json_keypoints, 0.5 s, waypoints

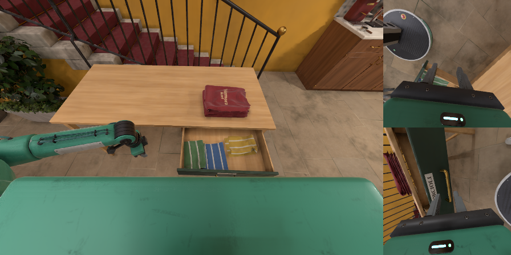R 218 -227 769, 81 -3 -58, -58 -2 -81, 33. L 380 250 985, 7 0 -100, 93 37 6, 50. Base. Head 0 57. Camera 122 0 1608, 54 0 -84, 0 -100 0
{"right": {"points": [120.9, -223.8, 839.4, 233.8, -226.6, 791.0, 202.8, -227.5, 747.9]}, "left": {"points": [372.0, 250.7, 1104.6, 412.4, 263.4, 987.0, 347.5, 237.1, 982.8]}, "base": [0.0, 0.0, 0.000], "head": [0.002, 1.001]}

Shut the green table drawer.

{"right": {"points": [181.5, -221.5, 793.5, 294.4, -224.3, 745.1, 263.4, -225.3, 702.0]}, "left": {"points": [372.4, 250.8, 1104.5, 412.8, 263.5, 986.9, 347.9, 237.2, 982.6]}, "base": [-0.1, -0.2, 0.000], "head": [0.002, 0.999]}
